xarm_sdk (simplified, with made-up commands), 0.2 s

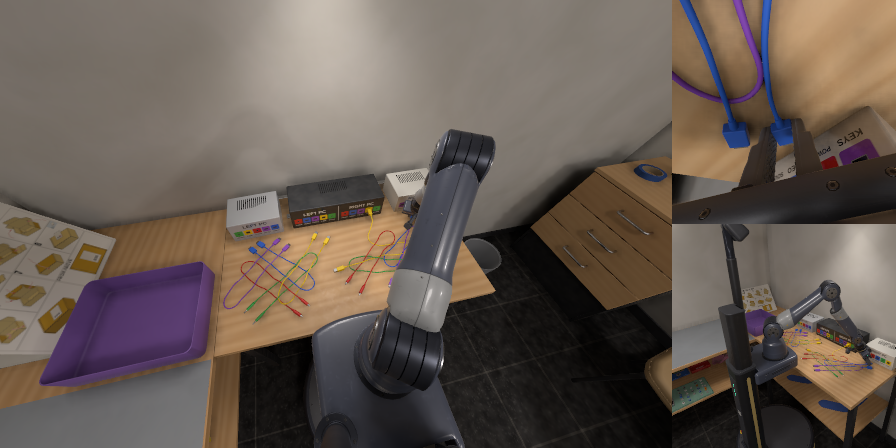R 555 -318 15, 40 -24 -89, 52 86 0, 19. Base. Head -12 53. Camera 14 138 770, 59 -12 -80, -20 -98 0
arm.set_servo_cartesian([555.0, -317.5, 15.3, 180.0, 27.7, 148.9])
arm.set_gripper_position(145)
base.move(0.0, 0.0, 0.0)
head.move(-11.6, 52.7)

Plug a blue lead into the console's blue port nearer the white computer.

arm.set_servo_cartesian([555.0, -317.2, 30.3, 180.0, 27.6, 149.2])
arm.set_gripper_position(0)
base.move(0.2, 0.0, 0.0)
